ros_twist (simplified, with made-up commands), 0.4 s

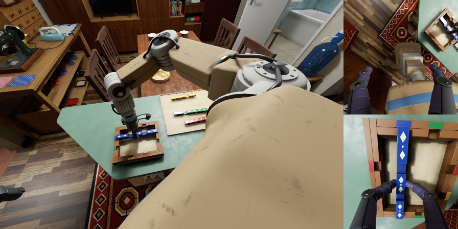R 393 -224 48, 0 0 -100, -72 69 0, 14, tips 0 -15 145, 0 15 146. L 274 134 397, 0 0 -100, 0 -100 0, 126, tips 0 75 146, 0 -74 147. Base. Head -55 52. Camera 61 -62 620, 35 -51 -79, -82 -57 0

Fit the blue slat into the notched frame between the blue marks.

right_twist: {linear: {x: -0.001, y: -0.001, z: -0.025}, angular: {x: 0.00, y: 0.00, z: 0.00}}
right_gripper: {position: 0.000}
right_thumb: {thumb_x: 0.000, thumb_y: 0.000, thumb_z: 0.000}
right_index: {index_x: 0.000, index_y: 0.000, index_z: 0.000}
left_twist: {linear: {x: 0.000, y: 0.000, z: 0.000}, angular: {x: 0.00, y: 0.00, z: 0.00}}
left_gripper: {position: 0.126}
left_thumb: {thumb_x: 0.000, thumb_y: 0.000, thumb_z: 0.000}
left_index: {index_x: 0.000, index_y: 0.000, index_z: 0.000}
cmd_vel: {linear: {x: 0.000, y: 0.000}, angular: {z: 0.000}}
head: {pan: 0.00, tilt: 0.00}
